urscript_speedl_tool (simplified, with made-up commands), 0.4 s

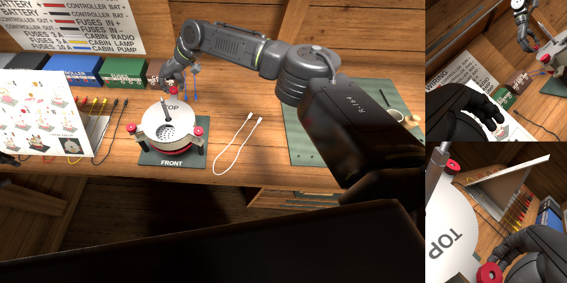R -130 457 469, 2 100 0, -100 2 -1, 30, tips 12 18 105, 20 61 106, 5 60 105, -8 33 53, -18 33 48. L -477 412 153, 16 91 39, -33 42 -84, 32, tips 13 -17 105, 20 -62 105, 5 -61 105, -8 -34 56, -18 -33 50. Base. Camera 1444, 0 87 50, 100 0 0

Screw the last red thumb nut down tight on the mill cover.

right: speedl(in_tool([-0.001, 0.001, -0.001, 0.01, -0.01, 0.68]), a=5)
right: rq_move(222)
right: set_thumb([0.001, 0.015, -0.004])
right: set_index([-0.001, -0.007, -0.002])
right: set_middle([0.000, -0.005, 0.000])
right: set_ring([0.000, 0.001, 0.003])
right: set_little([-0.001, 0.000, 0.001])
left: speedl(in_tool([-0.001, 0.000, 0.000, 0.00, 0.00, 0.00]), a=5)
left: rq_move(154)
left: set_thumb([0.000, 0.000, 0.000])
left: set_index([0.000, 0.000, 0.000])
left: set_middle([0.000, 0.000, 0.000])
left: set_ring([0.000, 0.000, 0.000])
left: set_little([0.000, 0.000, 0.000])
set_base([0.000, 0.000, 0.000])
